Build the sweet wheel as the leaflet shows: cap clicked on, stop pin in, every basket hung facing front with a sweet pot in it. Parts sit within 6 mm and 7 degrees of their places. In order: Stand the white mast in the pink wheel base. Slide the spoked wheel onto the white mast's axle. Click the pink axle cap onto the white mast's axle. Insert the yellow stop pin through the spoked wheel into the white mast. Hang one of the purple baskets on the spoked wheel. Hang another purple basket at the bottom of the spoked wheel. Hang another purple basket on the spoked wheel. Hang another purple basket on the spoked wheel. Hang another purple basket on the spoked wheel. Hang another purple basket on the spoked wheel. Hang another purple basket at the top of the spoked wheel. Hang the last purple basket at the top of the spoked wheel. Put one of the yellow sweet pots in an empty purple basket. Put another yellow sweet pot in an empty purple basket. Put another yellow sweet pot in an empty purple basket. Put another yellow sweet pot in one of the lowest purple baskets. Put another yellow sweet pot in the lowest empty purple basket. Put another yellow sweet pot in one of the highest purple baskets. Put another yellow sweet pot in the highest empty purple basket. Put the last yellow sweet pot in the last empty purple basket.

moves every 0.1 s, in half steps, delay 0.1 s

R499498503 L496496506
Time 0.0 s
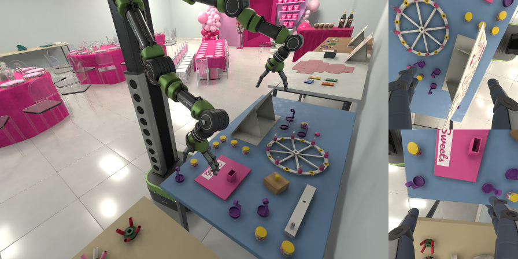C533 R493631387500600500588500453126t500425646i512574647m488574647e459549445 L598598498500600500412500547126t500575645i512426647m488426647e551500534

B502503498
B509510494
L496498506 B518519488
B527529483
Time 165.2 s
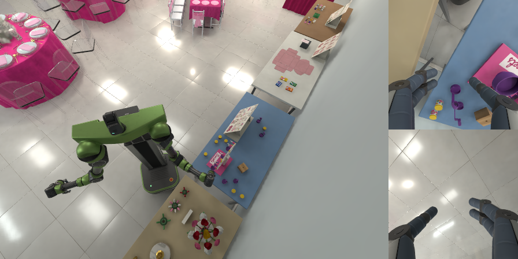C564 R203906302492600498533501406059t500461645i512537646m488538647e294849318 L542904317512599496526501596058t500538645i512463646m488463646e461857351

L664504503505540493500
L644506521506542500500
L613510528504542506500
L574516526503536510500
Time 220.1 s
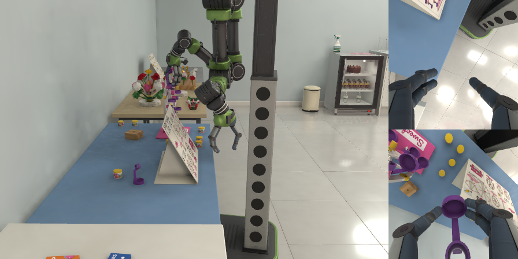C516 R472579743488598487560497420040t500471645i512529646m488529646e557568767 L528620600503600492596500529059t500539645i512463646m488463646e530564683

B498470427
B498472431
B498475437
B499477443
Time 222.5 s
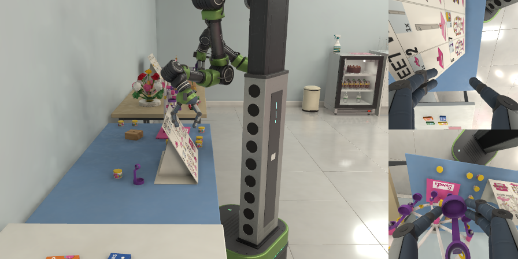C516 R506579796484598494521497402040t500471645i512529646m488529646e593568783 L489604633494597474598500480059t500539645i512463646m488463646e533565713

L373458437477540505500
L363496446488552496500
L359538458499560484500
L362570470508562476500
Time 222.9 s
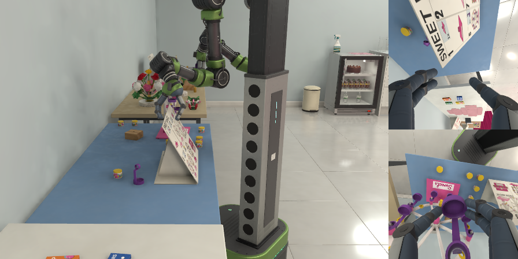C516 R506579796484598494521497402040t500471645i512529646m488529646e593568783 L471595623486592463593500463059t500539645i512463646m488463646e526567703

L375600491517552475500
L391622511524536478500
L412642533531512485500
L431652547535492492500
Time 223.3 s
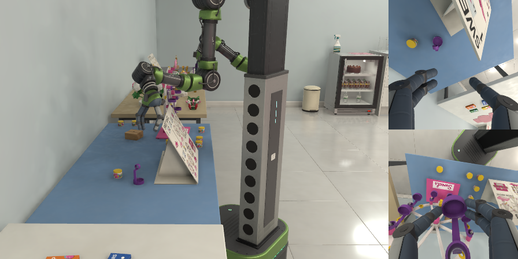C516 R506579796484598494521497402040t500471645i512529646m488529646e593568783 L451608620488596473578492438059t500539645i512463646m488463646e514568694

L454650554533476495500
L473640551527468497500
L488612536518472498500
L497580521511480498500
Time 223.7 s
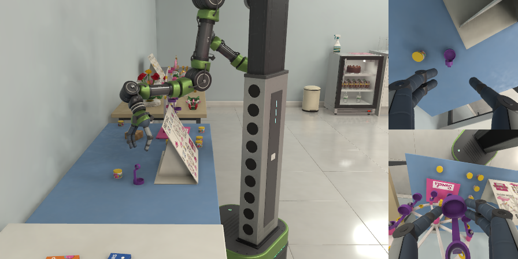C516 R506579796484598494521497402040t500471645i512529646m488529646e593568783 L441631627494599489582498443059t500539645i512463646m488463646e504567688

L502546511504488500500
hold
L504508502
hold
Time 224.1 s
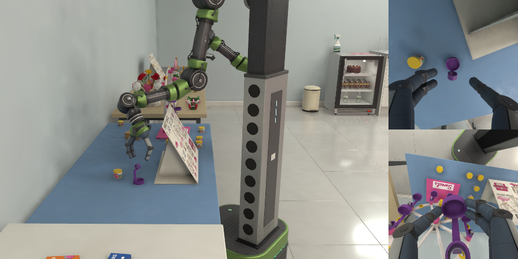C516 R506579796484598494521497402040t500471645i512529646m488529646e593568783 L441641630496600492587500451059t500539645i512463646m488463646e500566686

hold
hold
L502508499500502500500
L501522497
L500546493500504500500
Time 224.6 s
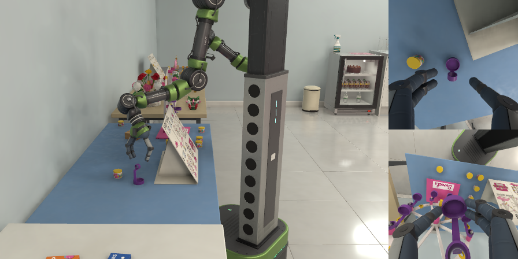C516 R506579796484598494521497402040t500471645i512529646m488529646e593568783 L441642630496600492587500451059t500539645i512463646m488463646e500566686

L498568489
L498584489
L497590492
L498580494
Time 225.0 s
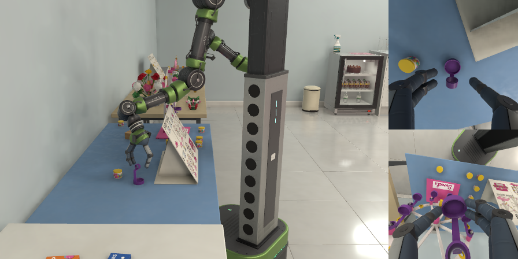C516 R506579796484598494521497402040t500471645i512529646m488529646e593568783 L440651629496600493586500450059t500539645i512463646m488463646e497565683

L500564496
L501548497
L501538497
L502532499
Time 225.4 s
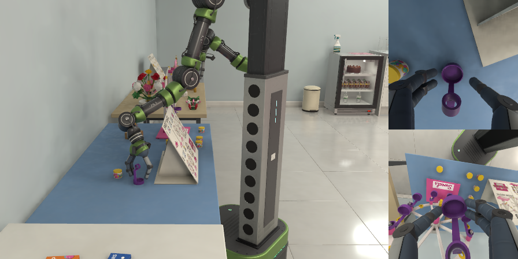C516 R506579796484598494521497402040t500471645i512529646m488529646e593568783 L439662628496600493586500450059t500539645i512463646m488463646e491563679

L502526499
hold
hold
hold
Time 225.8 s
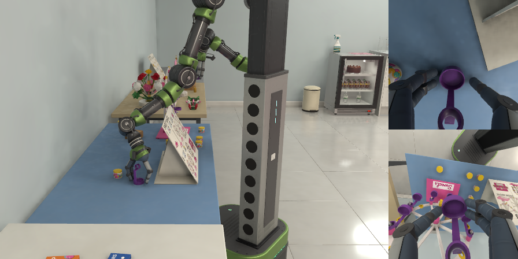C516 R506579796484598494521497402040t500471645i512529646m488529646e593568783 L440667628496600493586500450059t500539645i512463646m488463646e487561677

Lt500496500i500504500m500504500
L503500501t500493500i500506500m500506500
Li500505500m500505500
Lt500486497i500511498m500511498
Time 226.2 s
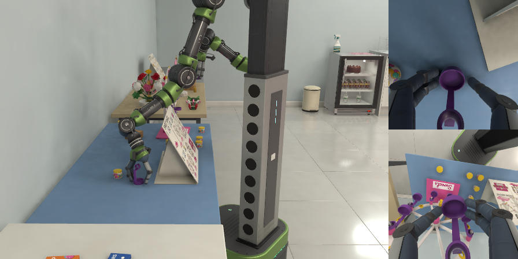C516 R506579796484598494521497402040t500471645i512529646m488529646e593568783 L439667628496600492586500450051t500534645i512466646m488467647e487561677

Lt500478494i500518496m500518496
Lt500478493i500519496m500519495
Lt500483495i500515497m500516496
Lt500484496
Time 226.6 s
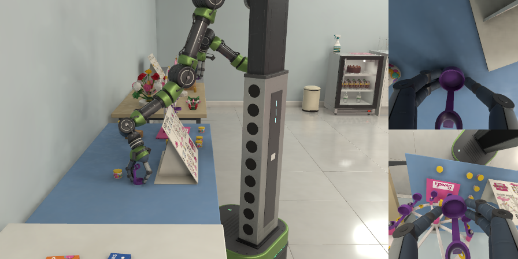C516 R506579796484598494521497402040t500471645i512529646m488529646e593568783 L439667628496600493586500450039t500528644i512471645m488471646e487561677

Lt500485496i500513497m500515497
Lm500514497
Lt500486497i500512498
Lm500513497
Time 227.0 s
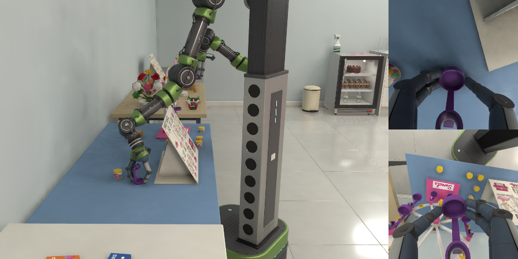C516 R506579796484598494521497402040t500471645i512529646m488529646e593568783 L439667628496600493586500450040t500528644i512471646m488471646e487561677

Rt500509498i500491497 Li500511498m500512497
R501500502 L503496501t500487497i500510498
R496502512499504503500 L500488500t500488497m500511498
R486506526499512503500 L501474502500502500500i500509498
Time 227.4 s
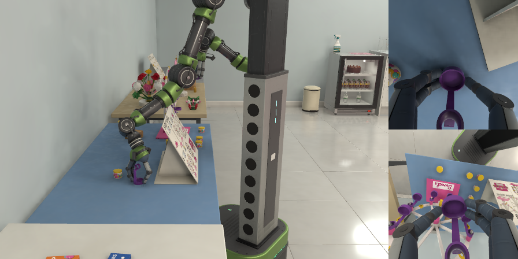C516 R506579796484598494521497402040t500471645i512529645m488528646e593568783 L440667628496600493586500450040t500528644i512471646m488471646e487561677

R467514552499522506500 L498460511497504499500m500510498
R449522579499530506500 L496446527494508499500t500489497
R430530605500534504500 L487432556497516499500
R421536618501534502500 L476418585500524500500
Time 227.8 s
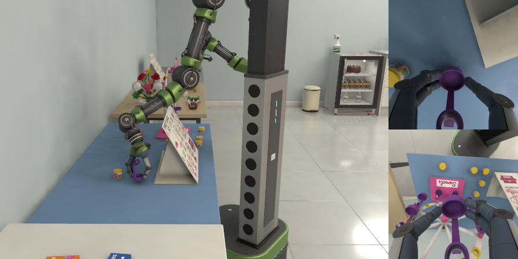C516 R500581804481598495511497401040t500471645i512529645m488528646e589568782 L439661630496600491585499448040t500528644i512471646m488471646e491563680

R422534608502526499500 L469410613503532501500
R432526587501516494500 L464408633506540501500
R443516556 L465408644506546501500
R457506530 L466408650506552501500
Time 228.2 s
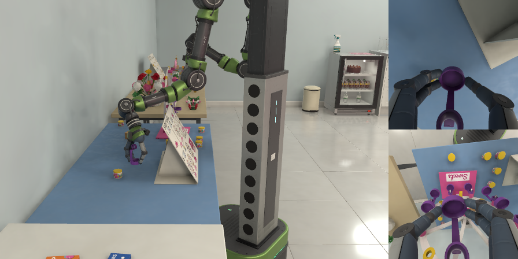C516 R488587820482598497497497400040t500471645i512529645m488528646e576568785 L434648646495600493575499434040t500528644i512471646m488471646e500566689

R473500513 L469410654506556501500
R486498504 L470410655503558501500
L469412658503560501500
L469412658503562501500
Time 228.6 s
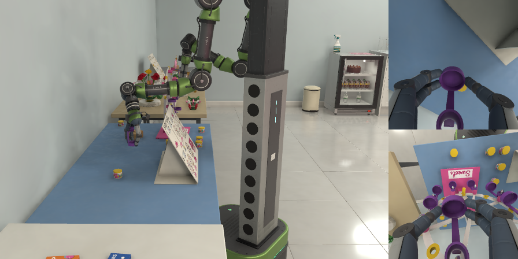C516 R483587822483599498497497400040t500471645i512529645m488528646e569567786 L428635669493600496553500415040t500528644i512471646m488471646e508568694

L470412660503562501500
L472414659502562499500
L475414659502562499500
L476414658502562499500
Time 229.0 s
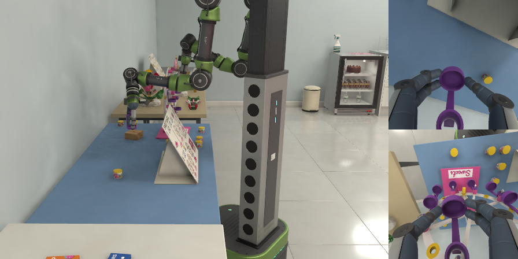C516 R483587822483599498497497400040t500471645i512529645m488528646e569567786 L423622693492600499524500403040t500528644i512471646m488471646e509568696

L477412660503562501500
L480412661503562501500
L480412661503562501500
L483414661502560499500
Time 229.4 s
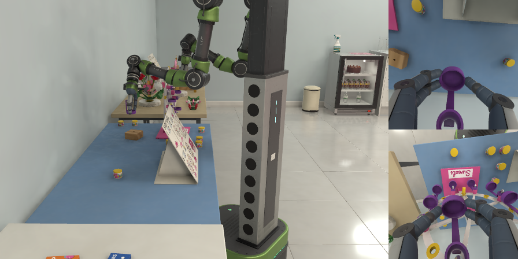C516 R483587822483599498497498400040t500471645i512529645m488528646e569567786 L420609718492600501492501400040t500528644i512471646m488471646e505567700

L485414660501562497500
L488416658500560496500
L491422644498558494500
L494430628498552494500
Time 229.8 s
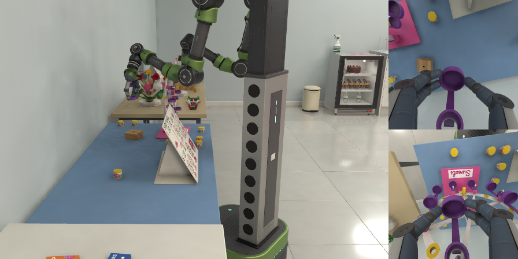C516 R483587822483598498497497400040t500471645i512529645m488528646e569567786 L417596742494600503461501408040t500528644i512471646m488471646e497565708

L498444597500540496500
Rt500510498i500491499m500491498 L499460568501528497500
L501476538499516498500
hold
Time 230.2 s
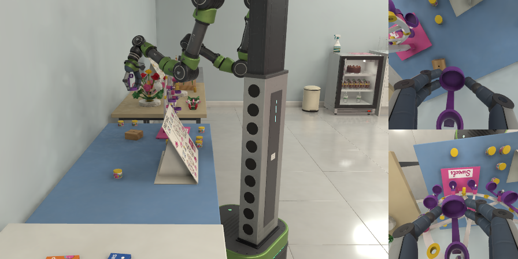C516 R483587822483598498497497400040t500471645i512529646m488528646e569567786 L416588757498600503442501418040t500528644i512471646m488471646e491562717

L502494506500504500500
hold
hold
hold
hold
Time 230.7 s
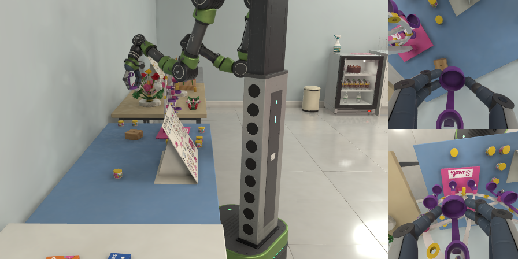C516 R483587822483598498497497400040t500471645i512529646m488528646e569567786 L416587758498600503440501420040t500528644i512471646m488471646e490561718

Rt500509498i500492498m500492498
hold
R502498496 L503498498
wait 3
L502498499
hold
hold
R496502500
R490504499502502499500
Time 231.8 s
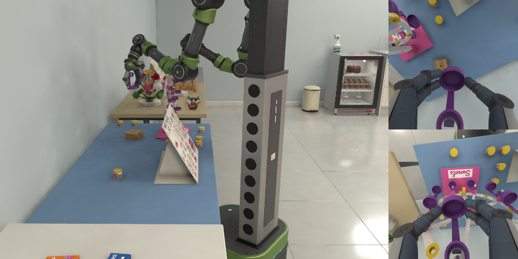C516 R483587822483598498497497400040t500471645i512529646m488528646e569567786 L416587758498600503440501420040t500528644i512471646m488471646e490561718

R483506499
R478506500
R477502501
R478500502
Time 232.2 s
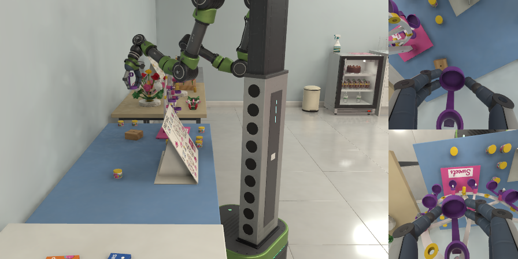C516 R481588822483599499496498400040t500471645i512529646m488528646e567566787 L416587758498600503440501420040t500528644i512471646m488471646e490561718

R481500500501500502500
R481500500500500504500
R483502499500500507500
R484502501501500509500
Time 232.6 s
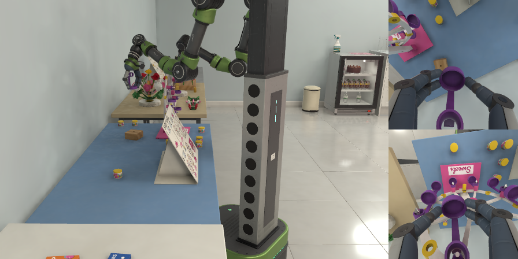C516 R478588822483599499496498400040t500471645i512529646m488528646e564566787 L416587758498600503440501420040t500528644i512471646m488471646e490561718

R486502500502500511500
R487502501501500509500
R491500501500500507500
R496500500
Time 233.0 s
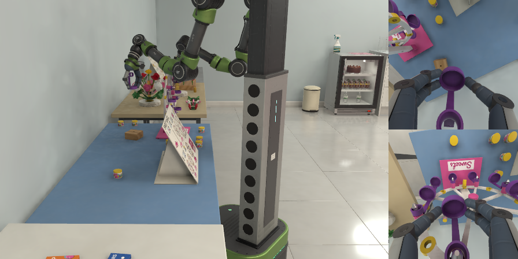C516 R475589822478598500496499400040t500471645i512529646m488528646e565566787 L416587758498600503440501420040t500528644i512471646m488471646e490561718

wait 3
Rt500505499i500496499m500496499
Rt500501500i500499500m500499500
Rt500498500i500501500m500501500
Rt500497500i500503500m500503500
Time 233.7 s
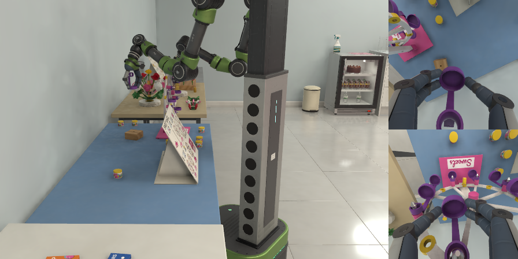C516 R474589823477597499496498400042t500470645i512530646m488529646e565566787 L416587758498600503440501420040t500528644i512471646m488471646e490561718

Rt500496500i500504500m500504500
Rt500494500i500506500m500506500
hold
hold
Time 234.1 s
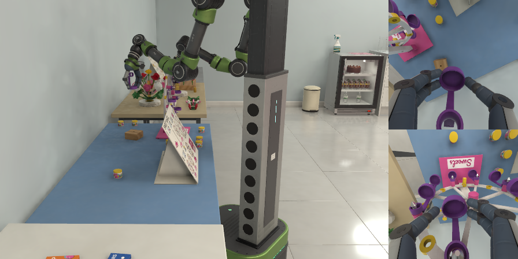C516 R474589823477597499496498400052t500465645i512534646m488534646e565566787 L416587758498600503440501420040t500528644i512471646m488471646e490561718

Rm500502500
hold
R509498499
R521498499
R537496498
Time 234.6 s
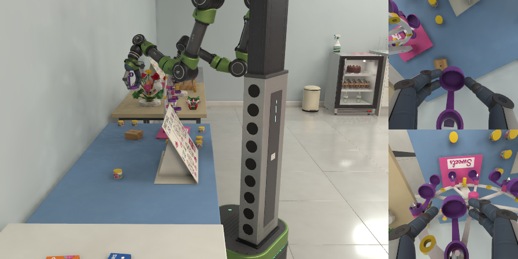C516 R474589823477597499496498400056t500463645i512536646m488536646e565566787 L416587758498600503440501420040t500528644i512471646m488471646e490561718

R550494496
R563494497
R571494499499498498500
R570490512497494495500
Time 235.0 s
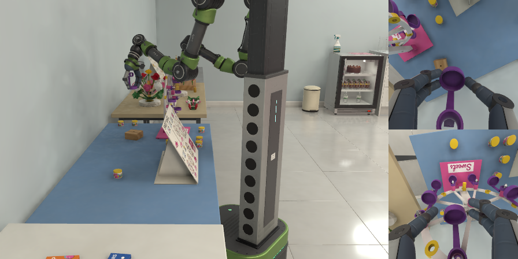C516 R481588822476597499496498400056t500463645i512536646m488536646e570567786 L416587758498600503440501420040t500528644i512471646m488471646e490561718

R561484535496488491500
R538474573498488494500t500502500i500499500m500499500
R511468612504494500500t500506500i500496500m500496500
R483464642510506512500t500502500i500499500m500498500
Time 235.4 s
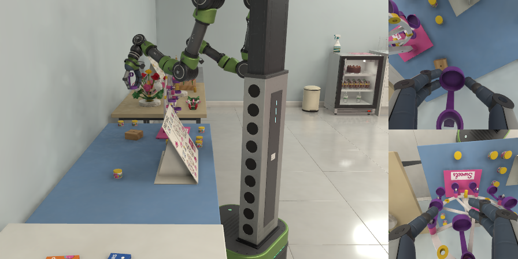C516 R490586828480598497501497400055t500464645i512536646m488536646e575568786 L416587758498600503440501420040t500528644i512471646m488471646e490561718

R460464659514518525500t500506500i500495500m500495500
R442466664515526533500t500498500i500500501m500500501
R430468667513532539500m500501500
R421472665514532543500i500501500
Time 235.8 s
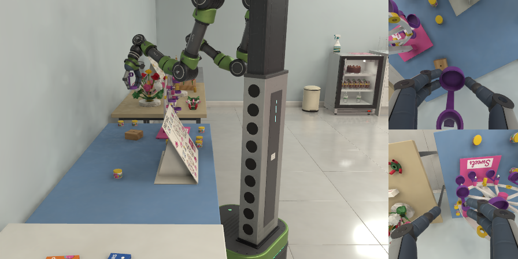C516 R483581852469595504493502400049t500467645i512533647m488533647e568566792 L416587758498600503440501420040t500528644i512471646m488471646e490561718

R416474664512532545500
R415476663512530547500
R415474663512528547500
R418474656511524546500
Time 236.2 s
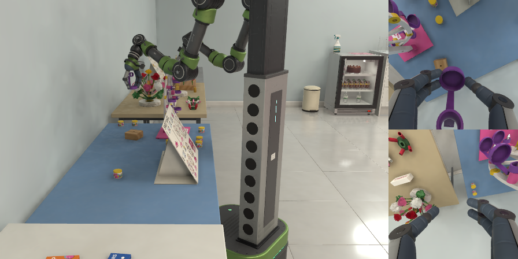C516 R470577878450585516476504403052t500465645i512534647m488534647e559563802 L416587758498600503440501420040t500528644i512471646m488471646e490561718

R423476645509522544500
R436478622508516538500
R452484591505512530500
R470488557503508519500
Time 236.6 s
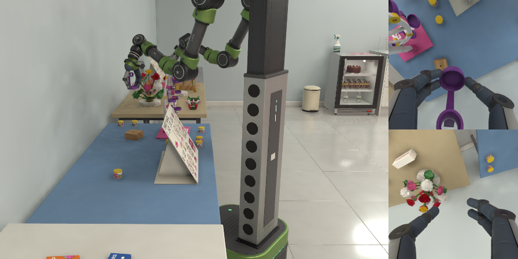C516 R458574900435572525465501406052t500465645i512534647m488534647e551557812 L416587758498600503440501420040t500528644i512471646m488471646e490561718

R484492530
hold
hold
R501498497501500502500
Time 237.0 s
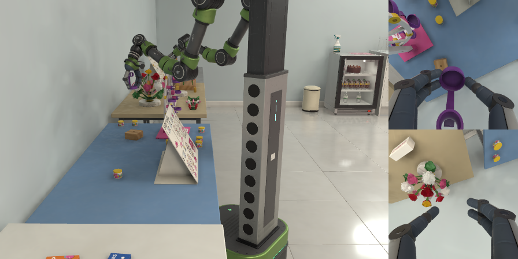C516 R455573906432568527463500407052t500465645i512534647m488534647e548554816 L416587758498600503440501420040t500528644i512471646m488471646e490561718

R501498497
hold
B499498502
B498493507
B496486514
B493478522
